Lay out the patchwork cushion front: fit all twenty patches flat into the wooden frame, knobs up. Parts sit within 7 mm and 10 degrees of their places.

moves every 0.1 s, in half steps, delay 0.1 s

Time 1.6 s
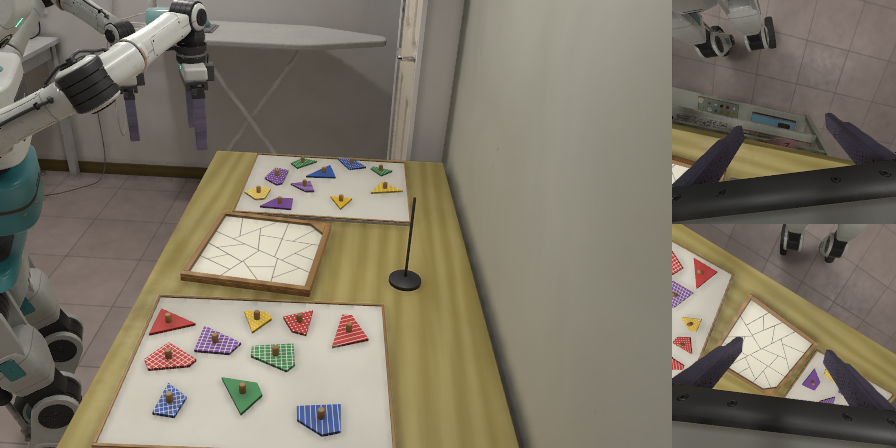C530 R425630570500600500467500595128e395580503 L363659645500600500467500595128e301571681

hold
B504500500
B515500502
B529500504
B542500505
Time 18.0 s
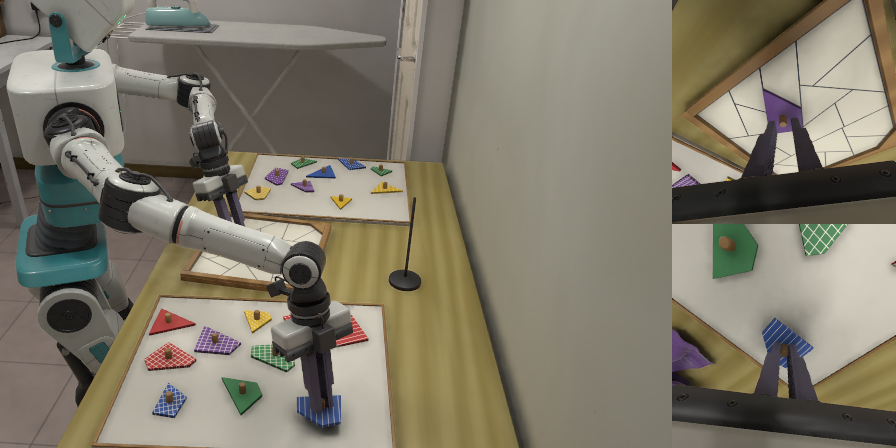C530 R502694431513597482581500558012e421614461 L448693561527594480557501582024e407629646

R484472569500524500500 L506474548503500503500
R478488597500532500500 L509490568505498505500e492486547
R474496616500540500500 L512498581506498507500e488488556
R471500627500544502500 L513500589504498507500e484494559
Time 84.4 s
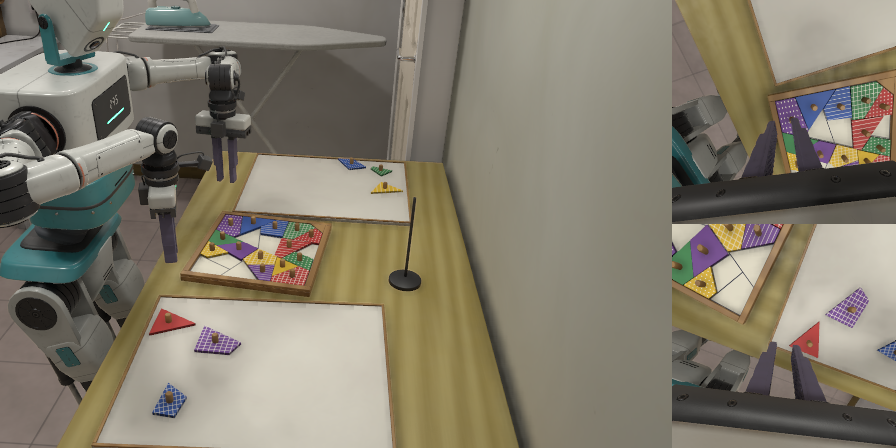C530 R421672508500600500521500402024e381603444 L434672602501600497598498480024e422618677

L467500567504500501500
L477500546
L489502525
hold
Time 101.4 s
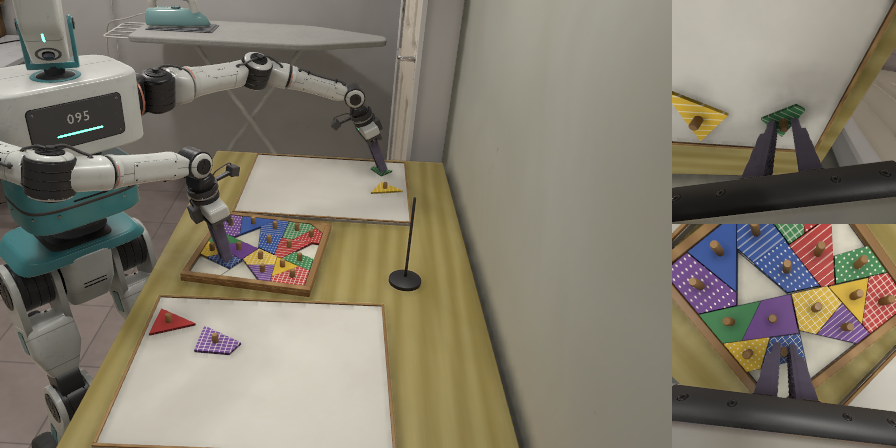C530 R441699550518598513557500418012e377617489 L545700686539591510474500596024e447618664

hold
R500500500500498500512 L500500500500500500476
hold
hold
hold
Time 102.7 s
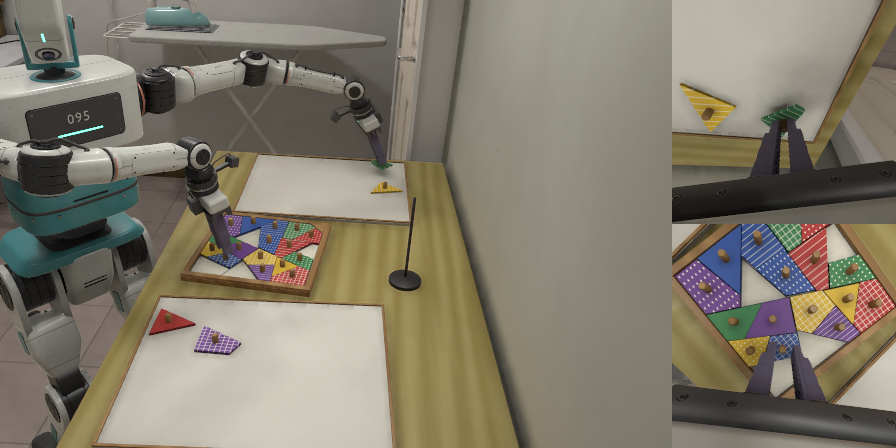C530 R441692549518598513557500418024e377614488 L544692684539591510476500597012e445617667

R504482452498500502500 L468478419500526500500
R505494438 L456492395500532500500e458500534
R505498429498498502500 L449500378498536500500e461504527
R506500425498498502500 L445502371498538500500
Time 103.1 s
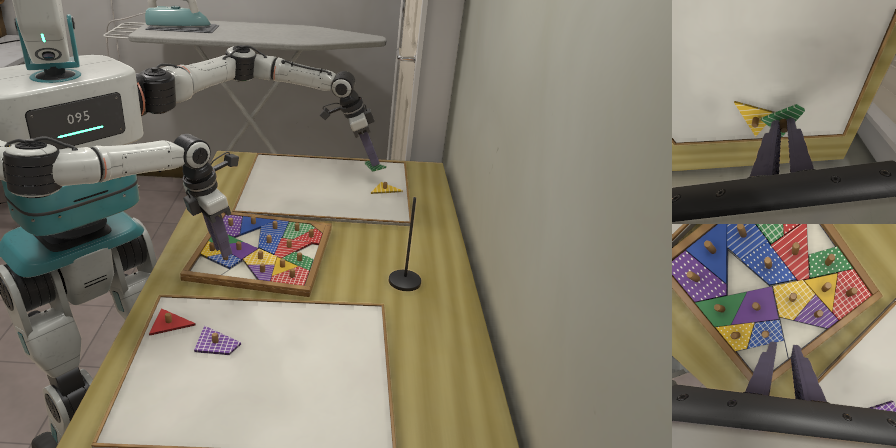C530 R442688537517598512558500418024e374612483 L536687665541591502496499600012e436616674

R506500427497498503500 L445502371498540502500
R506502427 L445502371498540502500
R506502427498498502500 L445502369498540502500
R506500425499498504500 L445502369498540502500e509504496
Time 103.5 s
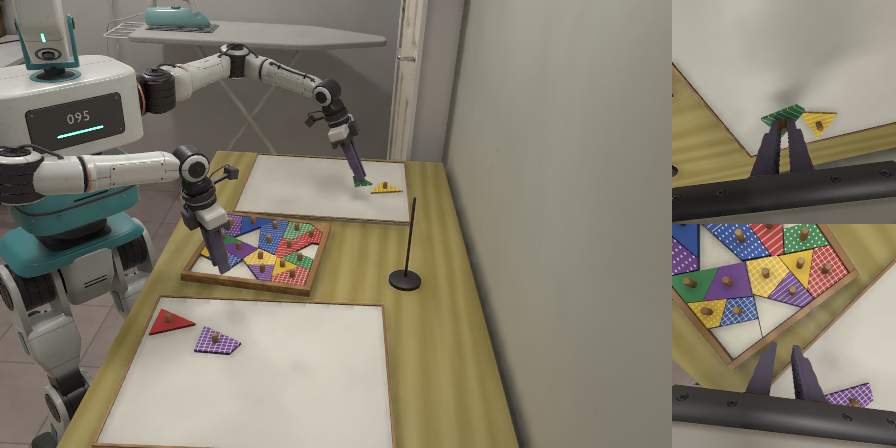C530 R444688521515598511559500419024e369612476 L524687637540591491525499597012e431615677

R506500425 L445502371498540502500e516508490
R506500427497500503500 L445500371498540500500
R506500425 L443500371498538500500
R506500427496498501500 L444500373498538502500
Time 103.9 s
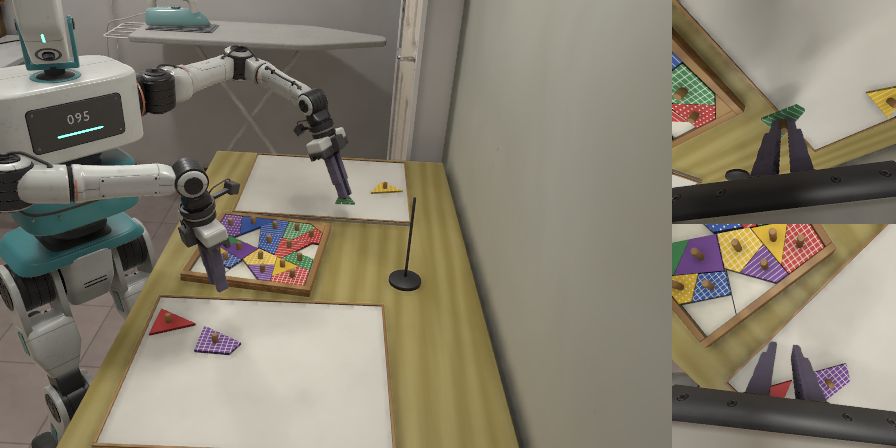C530 R445688505513599510560501420024e366614473 L512687608535591479552500585012e434616675

R506502427497498503500 L444502373500540502500
R506504425 L444504373500540500500
R506508427498498502500 L444506377498538500500
R504512436 L449510390498534500500
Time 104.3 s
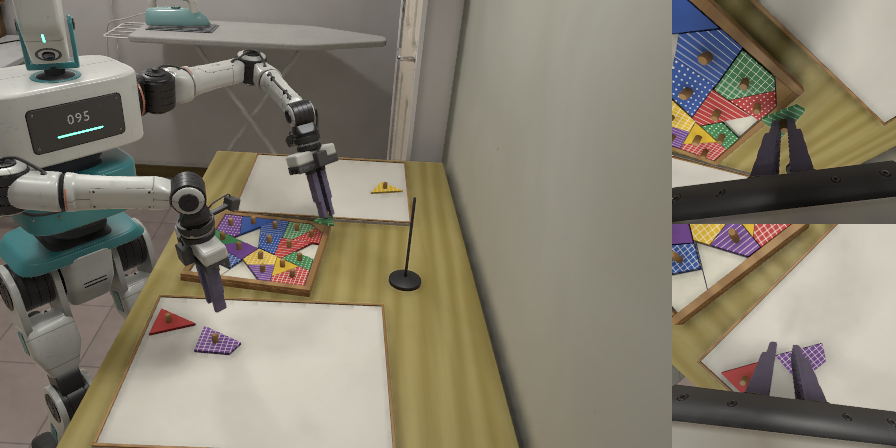C530 R446688488511599509560500420024e365615471 L500688581527591470575500566012e444616667

R505516448 L457512407500528500500
R504514462496500501500 L469510435500520500500
R503510477 L482508463498512500500
R500504490 L492504483
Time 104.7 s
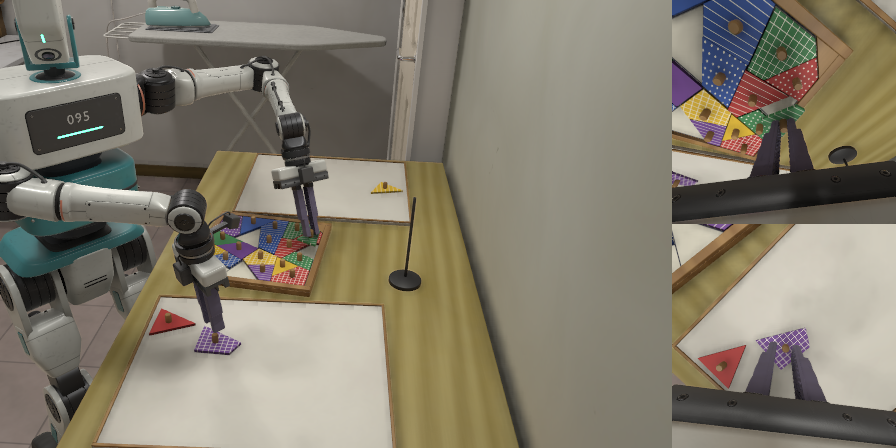C530 R447692478510599508561500421024e366617472 L492690563521592466586500551012e454618657

hold
R500500500 L502498500500500500500
hold
R502502502 L500502502
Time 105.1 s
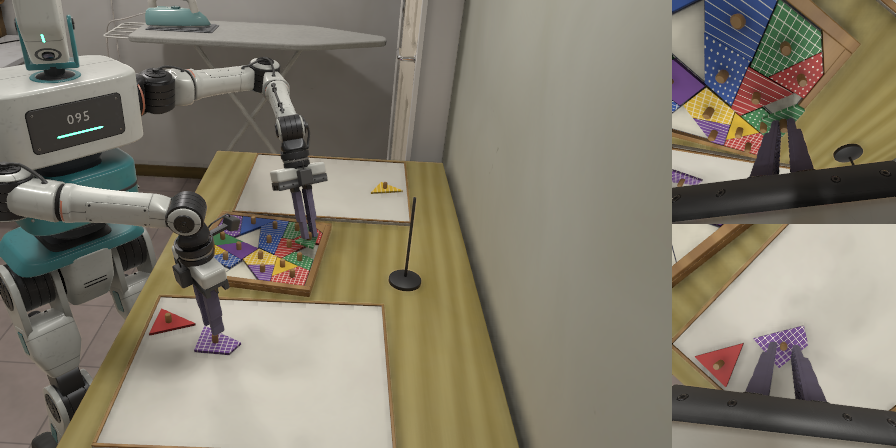C530 R447692477510599507561500421024e366617472 L491690561520591465587500550012e455619656

R500514500 L500520500
R500526500 L500538500
R500532500 L500536500
R500530502 L500524502
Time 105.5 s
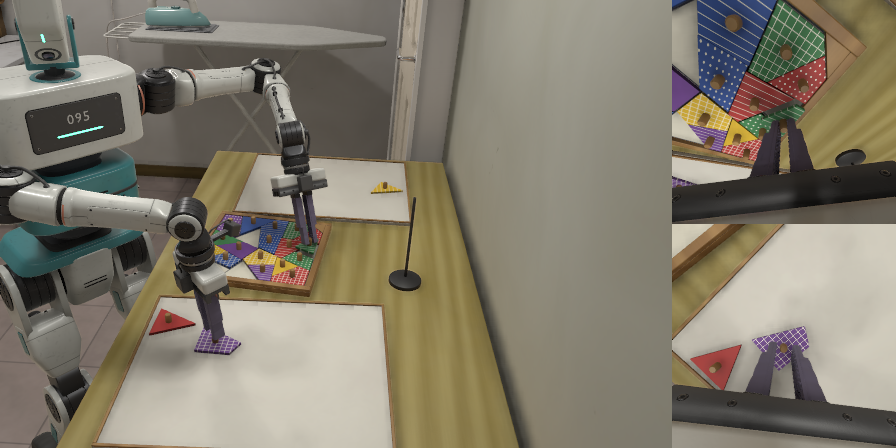C530 R447696477510599507561500421024e366619472 L491696562520591465587500550012e455619656

R500524502 L498514500
R500516500 L500508500
L500504500
hold
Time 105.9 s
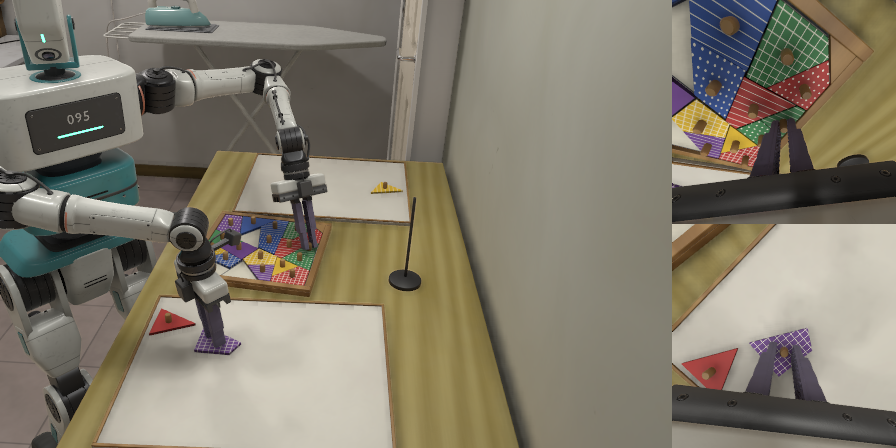C530 R447700477510599507561500421024e367622473 L491698562520591465587500550012e455620655

hold
R500500500500500500476 L500500500500500500512
hold
hold
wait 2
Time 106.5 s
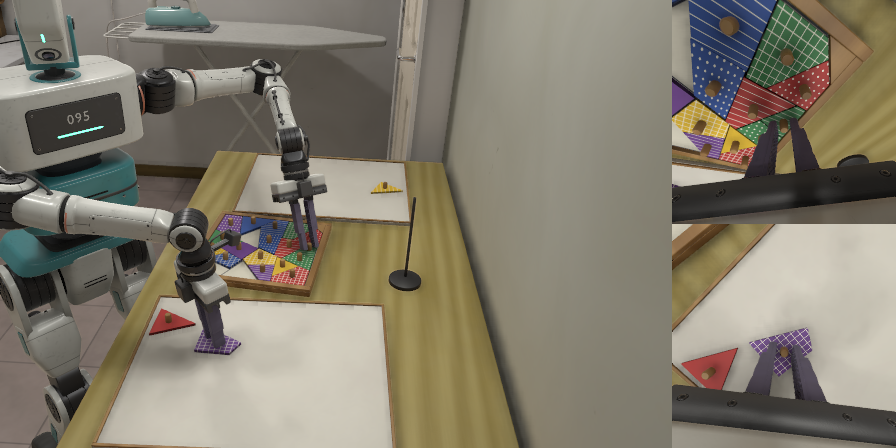C530 R447700477510599507561500421024e366622473 L491698562520591465587500550024e455620655

hold
hold
hold
hold
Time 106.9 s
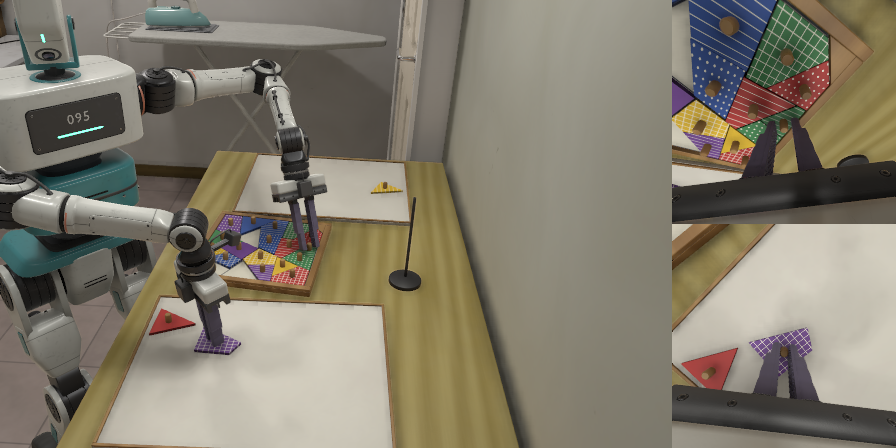C530 R447700477510599507561500421012e366622473 L491698562520591465587500550024e455620655

hold
R500490500 L500492500
R500476500 L500478500
R499458504 L503464505502502502500
R497446513 L508454519503508503500
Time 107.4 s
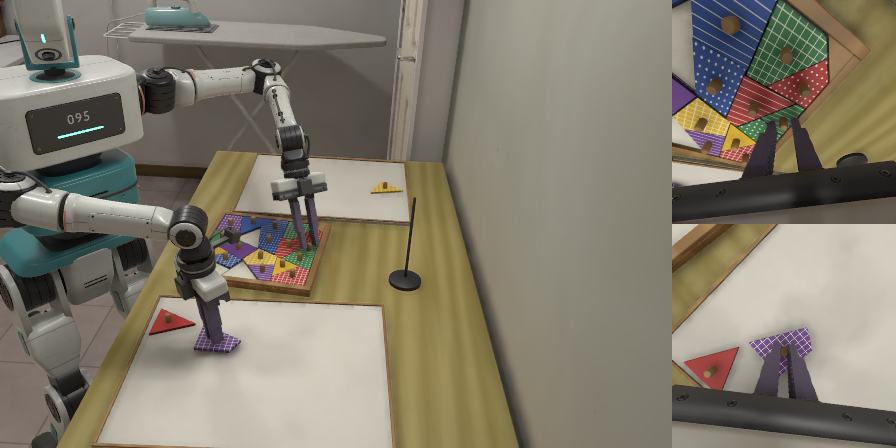C530 R447698477510599507561500421012e366621472 L491696562520591465586500550024e455619656

R494452528 L521458540507516505500
R489470545 L537474566511526506500
R485488563500502500500e497482495 L550492589518538506500
R482496576502504502500e495484497 L561500609522546505500
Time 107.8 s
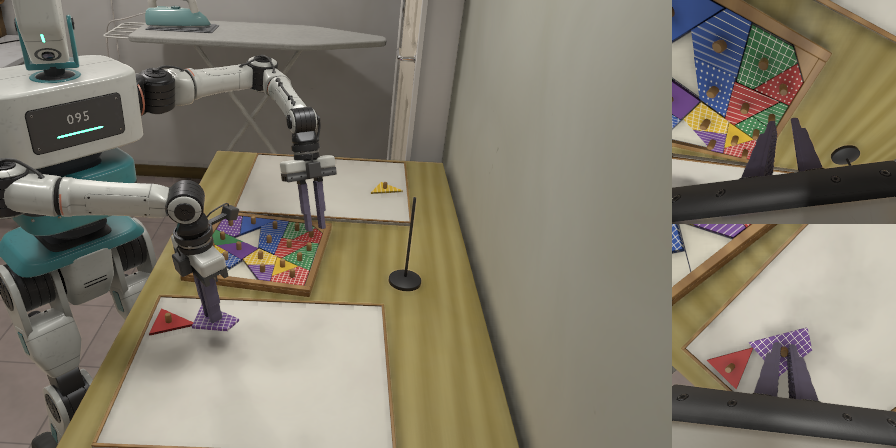C530 R446688483510599507561499421012e365615471 L496688570513594468592501540024e453618659

R480500584502504502500e500488502 L565502619523548503500
R480500586e506492507 L568502622525550503500
R480500586500502500500e508488510 L570502624527550500500
R480500584 L571502626526550496500
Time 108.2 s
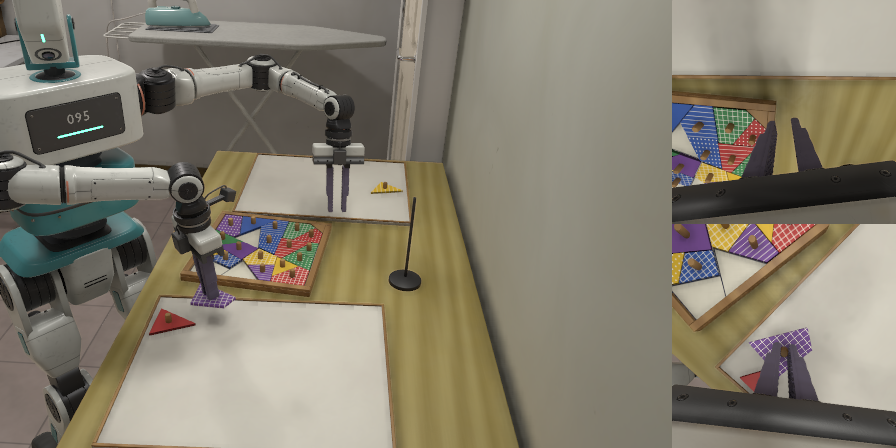C530 R442688501510599507559500419012e365612471 L510688596500598481600501505024e453618658

R478500585500504500500 L573502625525552494500e516496478
R480500584 L575502625527552492500e518496478
R480502586 L578504624526550488500e516498480
R480506584502502502500 L579508626526550486500e513504485
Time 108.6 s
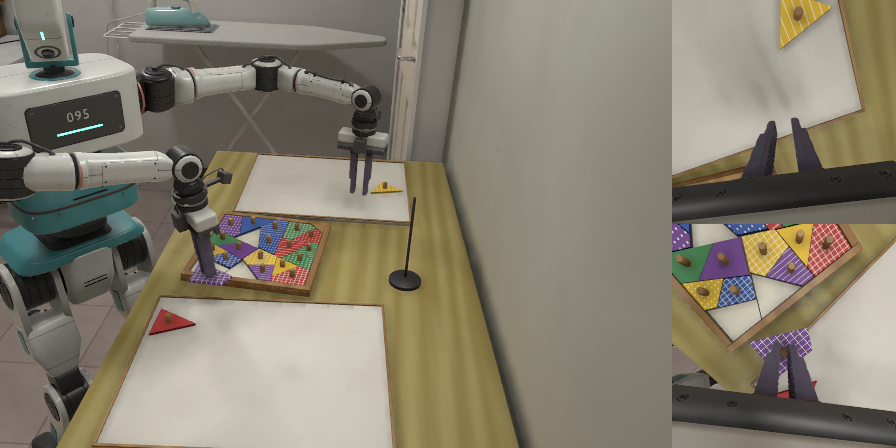C530 R437688520511599506557499418012e368609475 L525688623499600499595501468024e457617653

R482506578 L575510617523548485500e511504485
R482510569500502500500 L569512601519542486500e509504486
R487510554500502500500 L554512578515532486500
R491510535 L536510552512522489500
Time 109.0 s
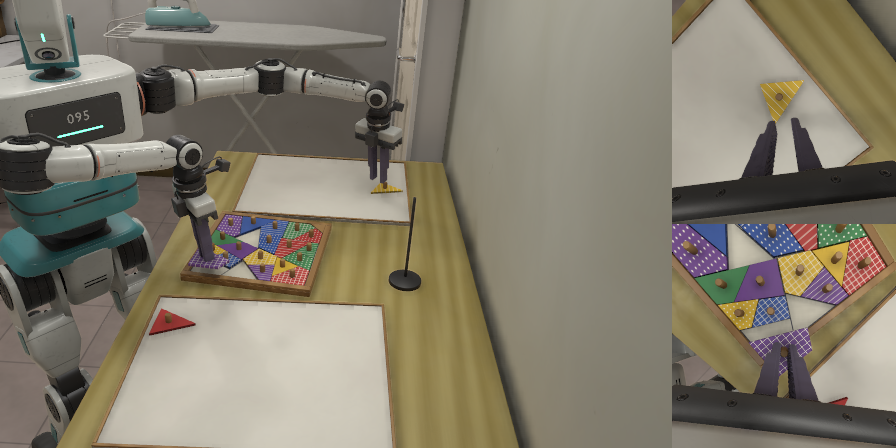C530 R433690537510599506556500417012e372609481 L540690647510599512578500438024e459618649

R496506517 L522508528507512494500
L510502510503504497500
hold
R500500500
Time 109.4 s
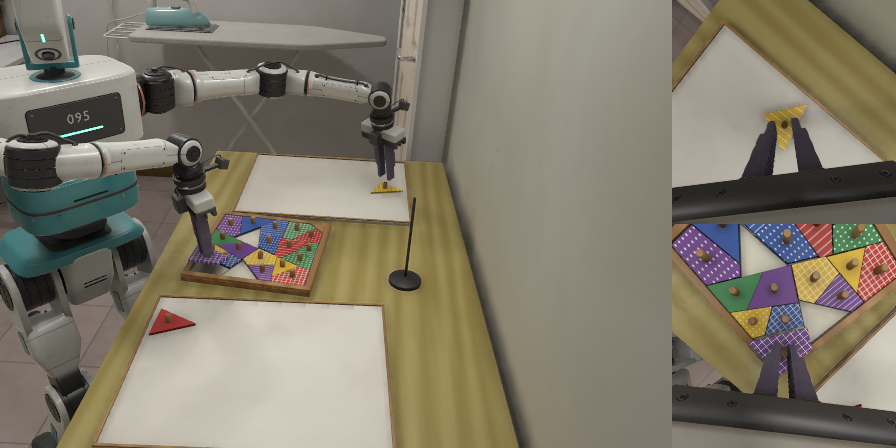C530 R432691542510599507555500417012e374610484 L545692655515598515571500430024e460619648

hold
R500512500 L500508500
R500530500500502500500 L500522500
R500538500 L500532500
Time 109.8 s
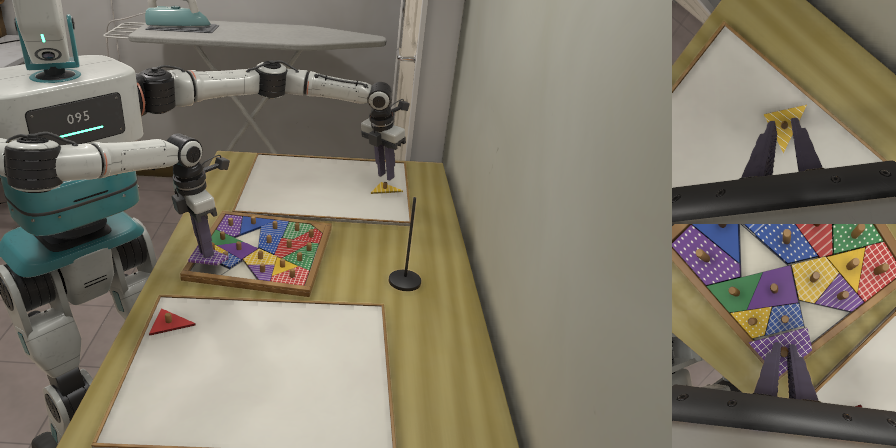C530 R432692542510599507555500417012e374610484 L545692655516597516571500430024e460619648

R500530500 L502532502
R500518500 L500528500
R500510500 L500520500
R500506500 L500510500
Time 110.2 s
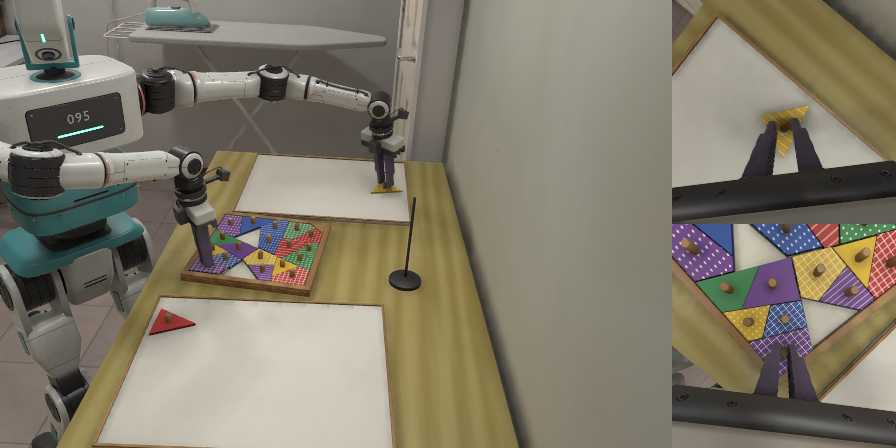C530 R432699542510599507555500416012e375614484 L545699655516597516571500430024e461621647

hold
hold
R500502500500500500512 L500500500500500500476
hold
hold
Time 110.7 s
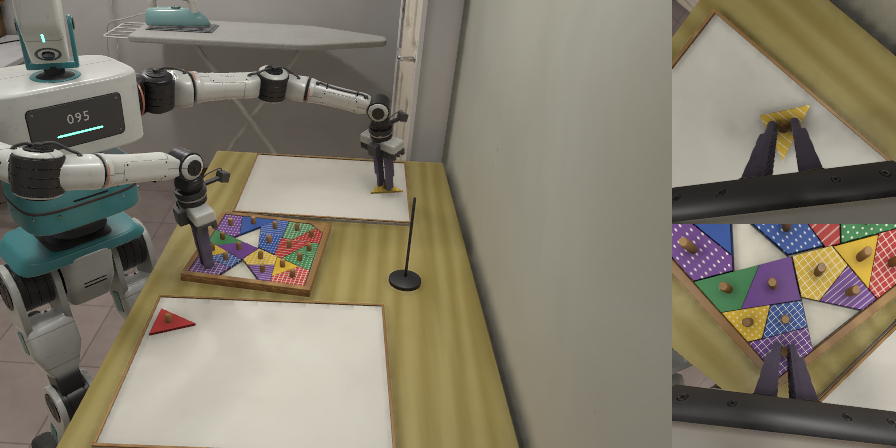C530 R432699542510599506555500416012e375614484 L545700655516597516571500430024e461621646

hold
hold
hold
R500496500 L500498500
R500484500 L500484500
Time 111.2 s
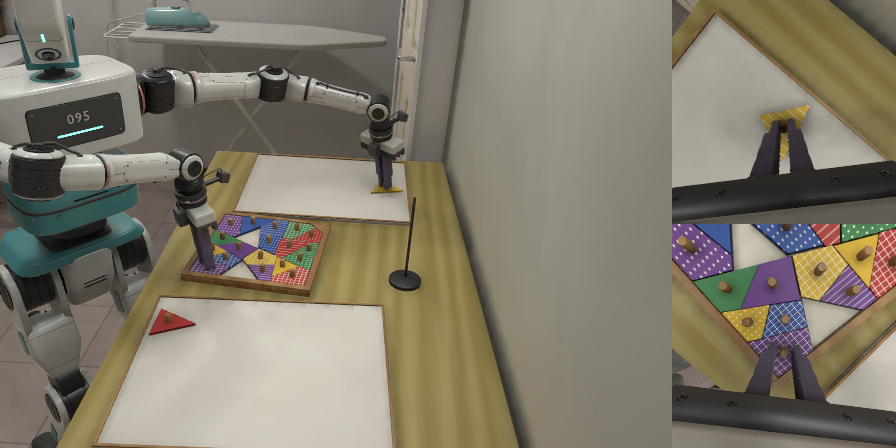C530 R432699542510599506555500416024e375614484 L545700655516597516571500430012e461621646

R500470500 L498466498
R499456494 L490452490500496500500
R497452486500498498500 L477446480500490500500
R494464475502498498500 L453460461500480500500
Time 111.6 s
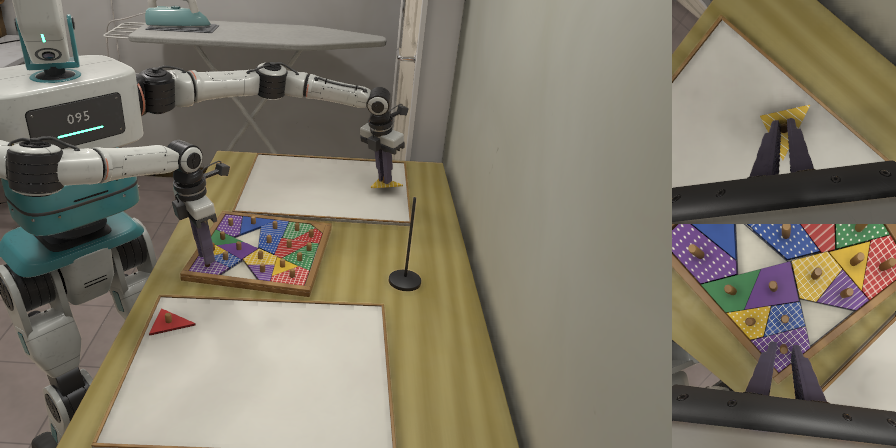C530 R431693541510599506555500416024e374611483 L544694654516597516572500431012e459619649

R490482463503498497500 L430480444500470500500
R489494451503498495500 L410492426500460502500
R490498445503498493500 L397498414498454502500
R490500443505498495500 L390502409498452502500
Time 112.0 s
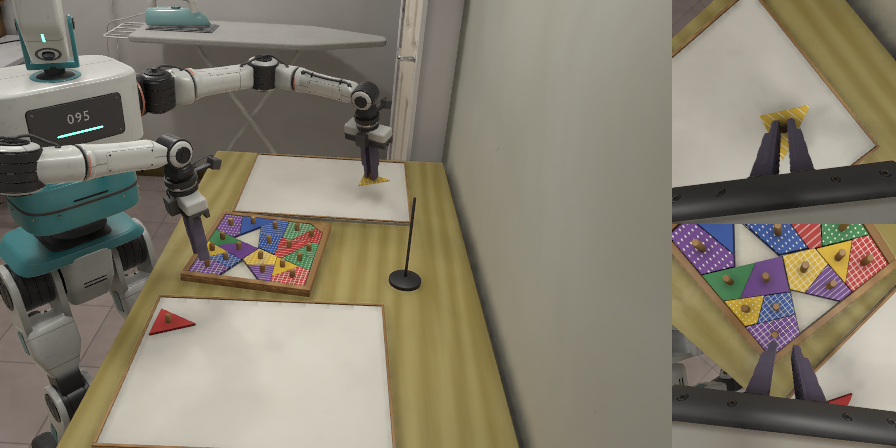C530 R430688534513599508556500417024e368608476 L531688642513597520585499448012e453617658

R488500443505498495500 L390504409498452502500
R488500443503498495500 L390504409499452504500
R488500443503496495500 L390502408499452504500
R487500441505496495500 L390502408498452502500
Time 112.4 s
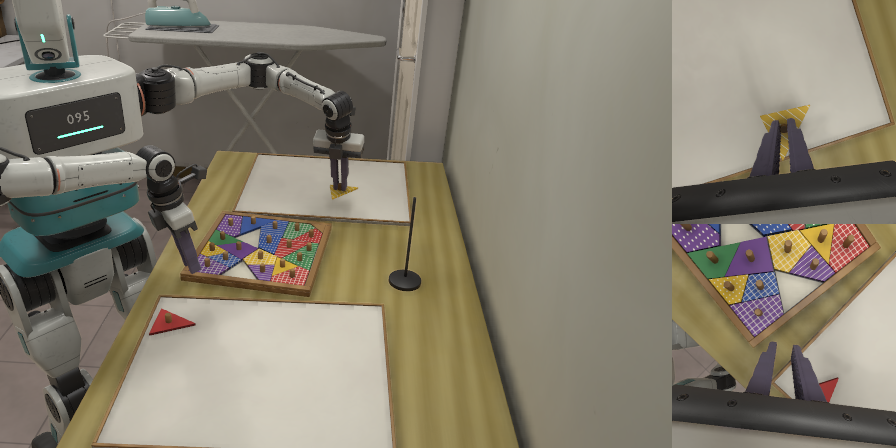C530 R427688521517598512557500418024e359609465 L507688623506597523598499481012e451617661

R487500441505498495500 L387502406498452502500
R488500443503498495500e471506482 L389502406498452502500e526498468
R488500443503498495500 L390502408499452504500e532498458
R487504441505498493500e470504484 L389506406499452504500e532500452
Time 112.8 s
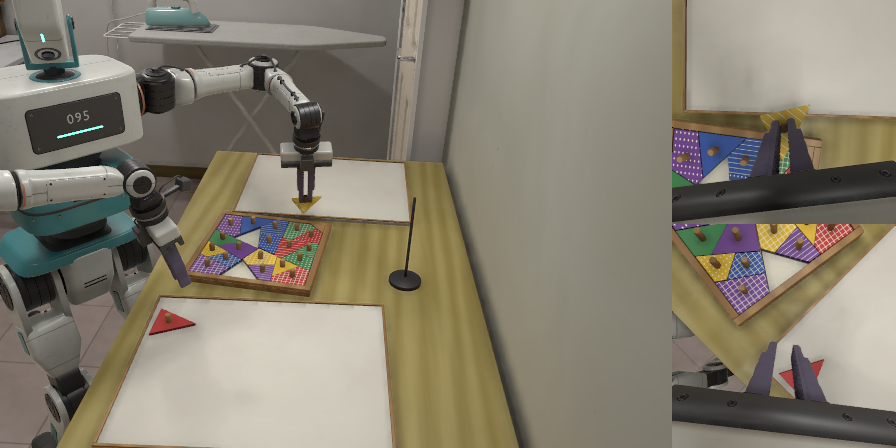C530 R425688508521597515559500420024e349611458 L484688603498597523599498516012e455617656

R488508443505498493500e452514476 L390508408498452502500e535502445
R489510449503498495500 L402510417498458502500
R491512459503498495500 L417512430499464504500
R496510472 L442512449499474504500
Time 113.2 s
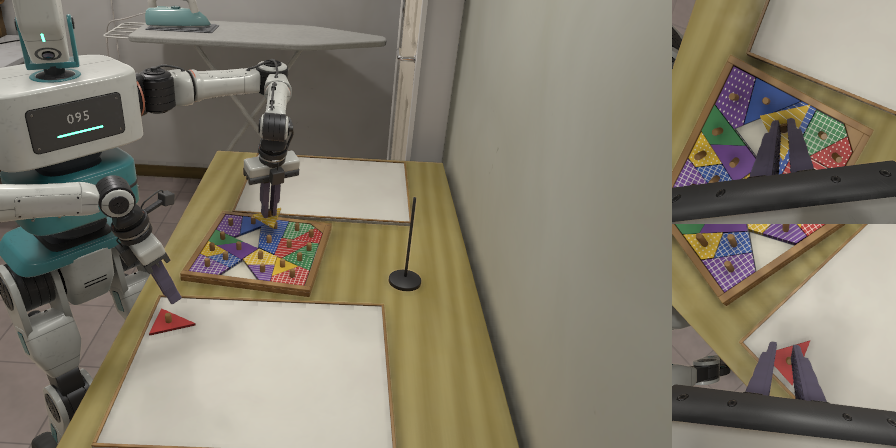C530 R422690496524595519561500420024e338614452 L461689584491597520588498548012e462618645

R496508482 L464510467498484502500
R498504492500500500500 L482506485
R500502498
hold
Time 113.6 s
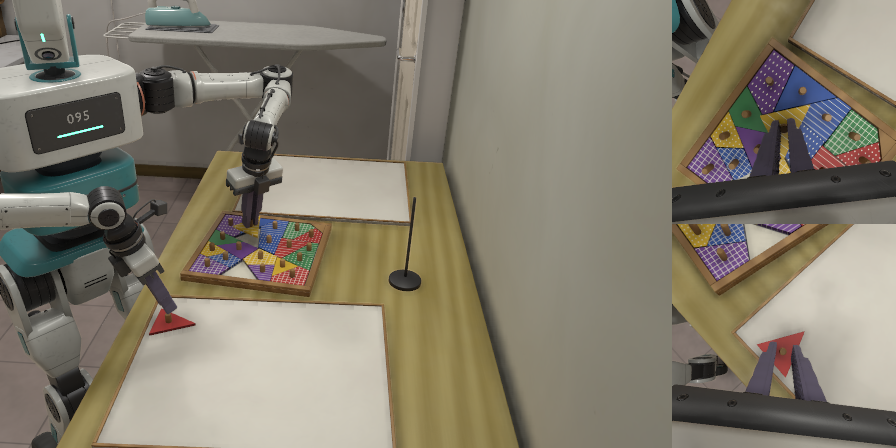C530 R421691492526595520561500421024e335615451 L452691576487597519580500560012e465619639

hold
R500514500 L502520500
R498526500 L500540500
R500534500 L500538500
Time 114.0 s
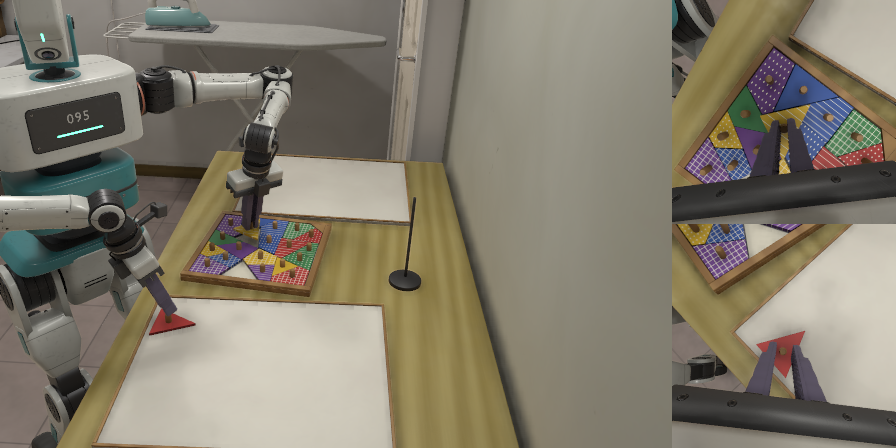C530 R421693492526595520561500421024e335616451 L452694576486597518580500560012e465619638

R500532500 L500524500
R500524500 L500512500
R500514500 L500508498
hold
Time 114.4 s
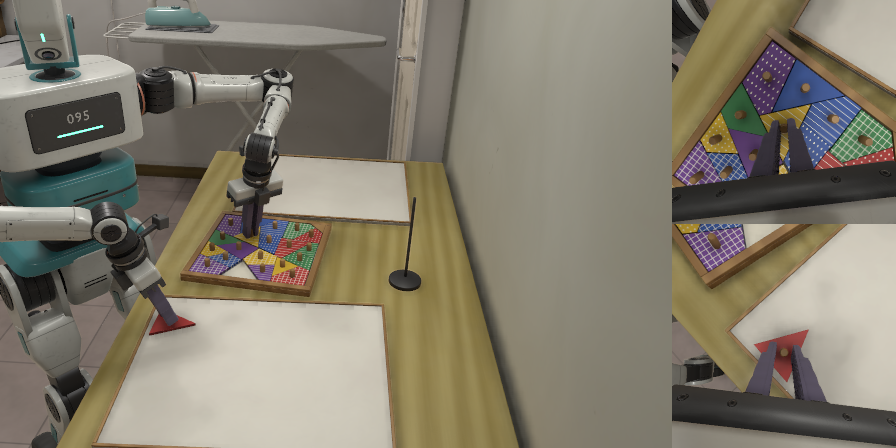C530 R421699492526595520561500421024e335619451 L452699576486597518580500560012e465621638

hold
hold
R500500498500500500476 L500500500500498500512
hold
R500500500
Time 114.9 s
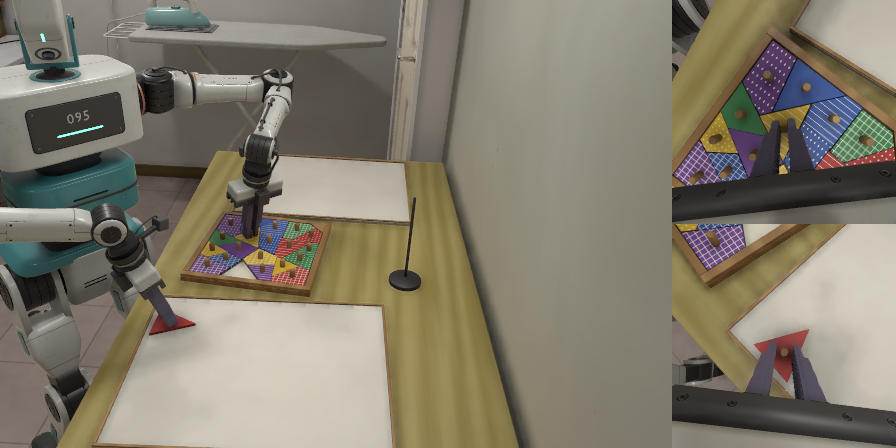C530 R421700492526595520561500421024e335620451 L452699576486597518580500560012e465621638

hold
hold
hold
R500492500 L500490500
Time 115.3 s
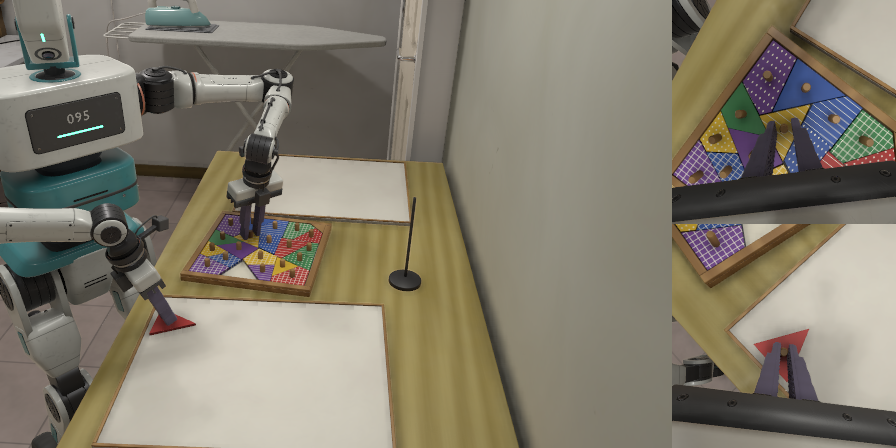C530 R421700492526595520561500421012e335620451 L452699576486597518580500560024e465621638

R500476500 L500472500
R503458505500502500500 L503448505498500498500
R512446516500506500500 L506424517
R525452538500512500500 L516410535495500497500
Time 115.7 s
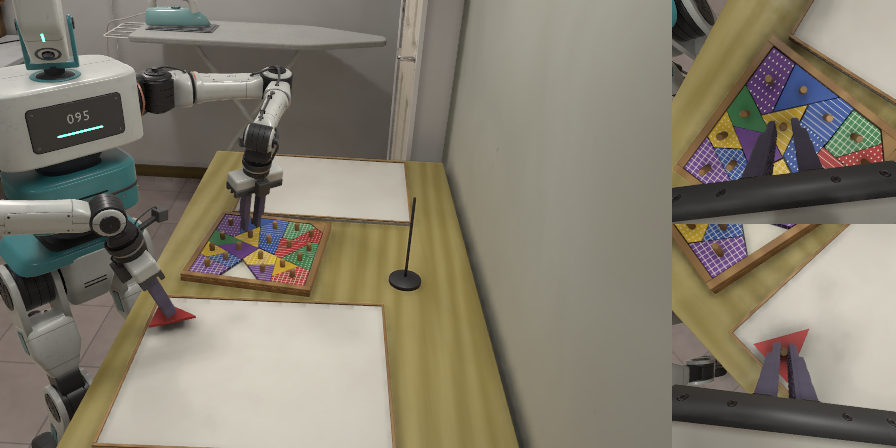C530 R422693493526595519560500420012e335617451 L453691577487598517580500560024e464620639

R540470559500520500500 L525412558493500495500
R554488580500526500500e576482539 L534430581492500493500
R566494596500532500500e592480556 L542456597490500492500
R572500603500536500500 L545478605490502492500
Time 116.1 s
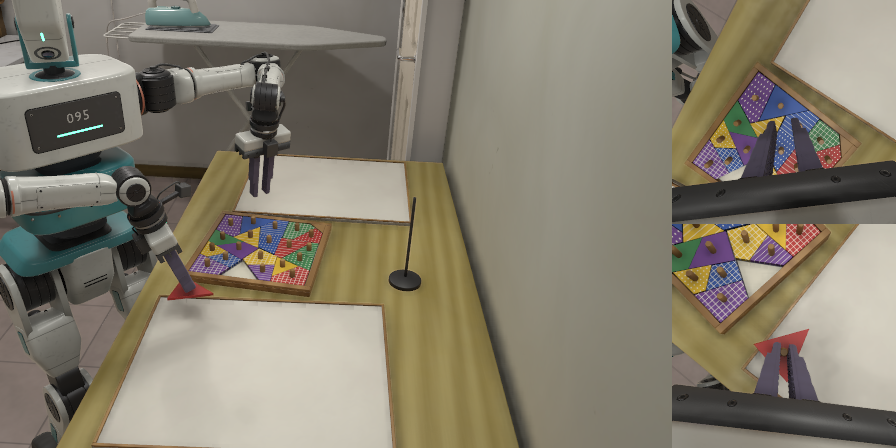C530 R431687507529595515546500411012e346612456 L459673591491599511580500560024e456615654

R572504605500538498500 L548492608490500492500
R569506598500536498500 L545498601490500492500
R558512588500530498500 L538502588492500492500
R545512566502524498500 L529502565494500493500
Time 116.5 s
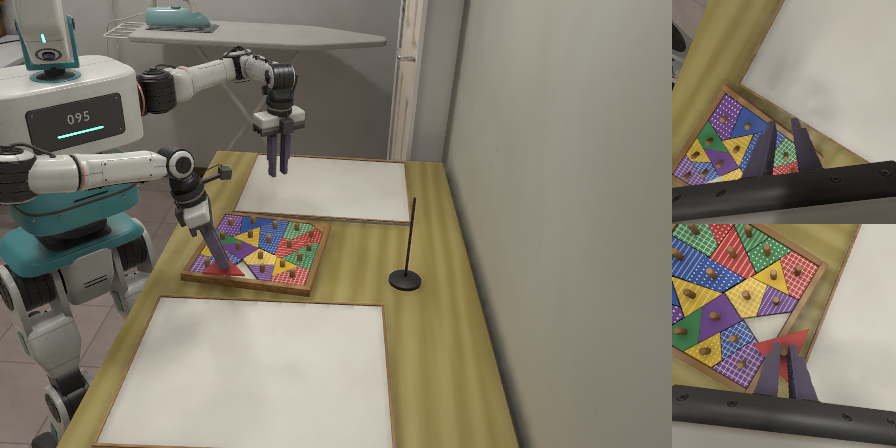C530 R446689529531595506521499402012e367611474 L468672614497600502580501560024e435617674

R529510541502516498500 L520500543497500497500e467522516
R517506521500508498500 L511500522500500498500
L506500507500500498500
hold
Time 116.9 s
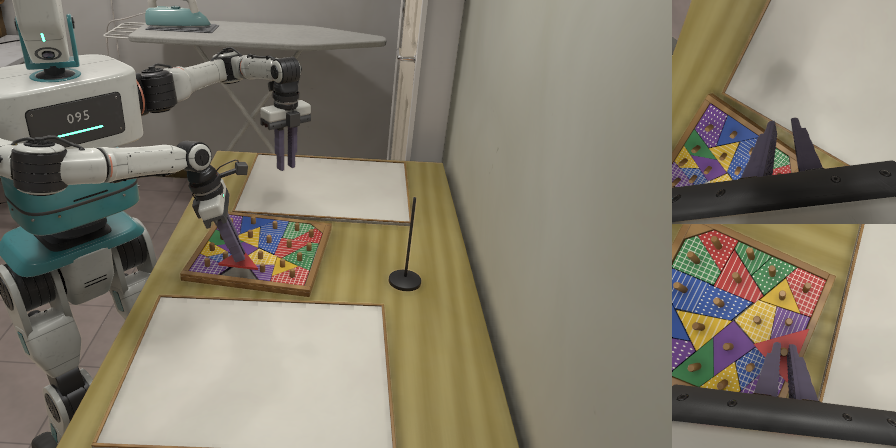C530 R452690538533595503511499401012e375612485 L472672622500600500580500560024e426620679

hold
hold
R498520500 L500500500
R498538500
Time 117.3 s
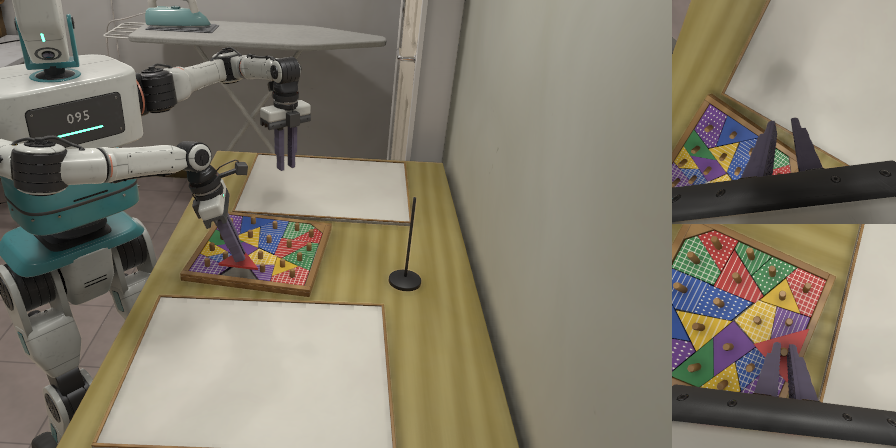C530 R452691537533594503511499401012e375612486 L472672622500600500580500560024e426620679

R498536500
R500524500
R500514500
R500508500
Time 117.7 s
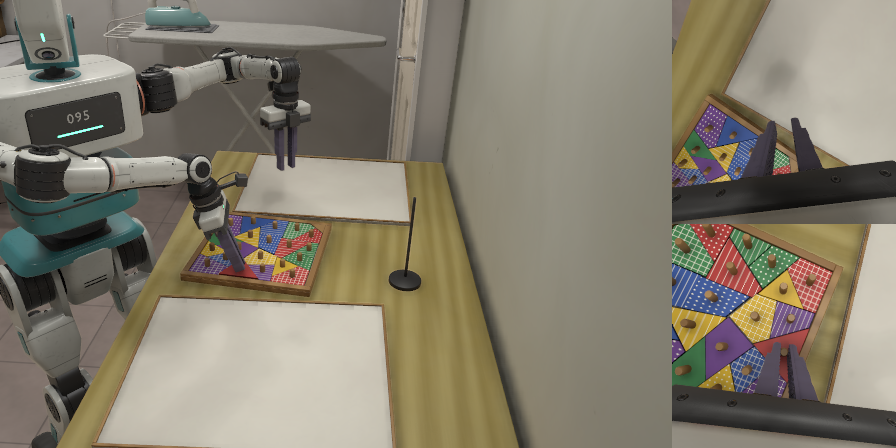C530 R452698537533594503511499401012e376616486 L472672622500600500580500560024e426620679

hold
hold
R500500500500502502512
hold
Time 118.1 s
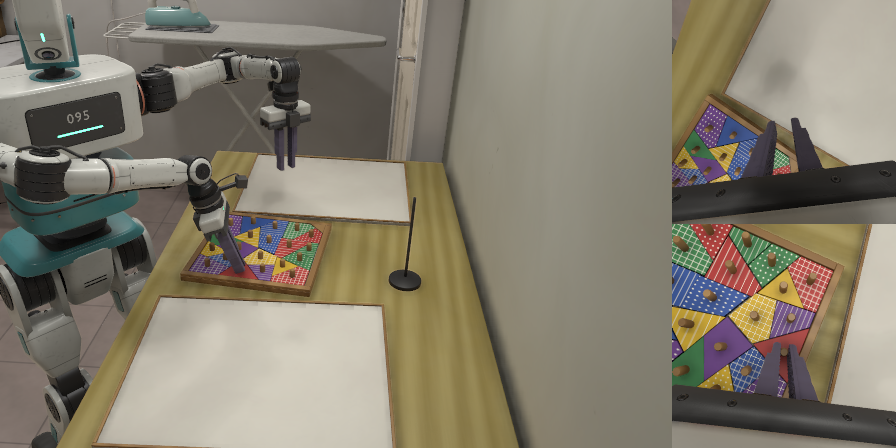C530 R452698537533595503511499401012e376617486 L472672622500600500580500560024e426620679

R500500500500500500500
hold
R500498500
R500484500
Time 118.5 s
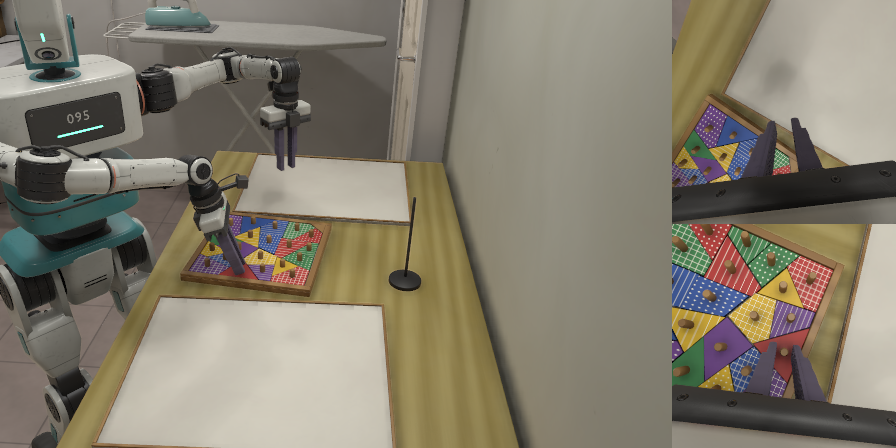C530 R452698537532595503510499401024e376617486 L472672622500600500580500560024e426620679

R500464500
R500448500
R500442500
R500456498
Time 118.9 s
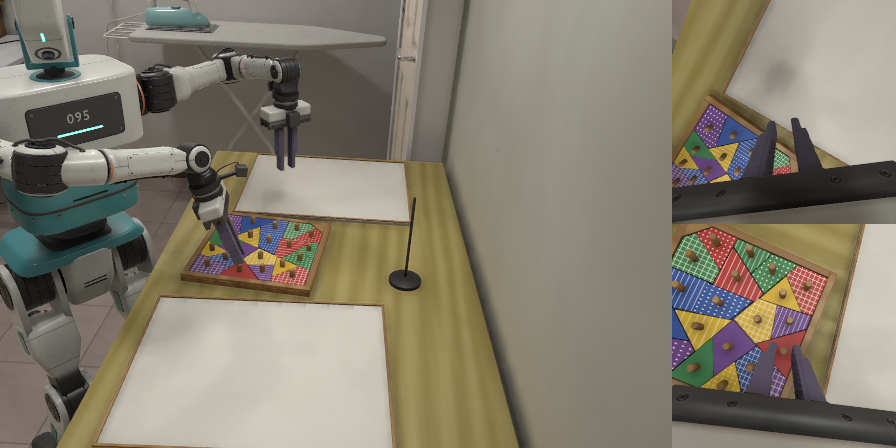C530 R452690538532595503510499401024e376613486 L472672622500600500580500560024e426620679

R500476500
hold
hold
hold
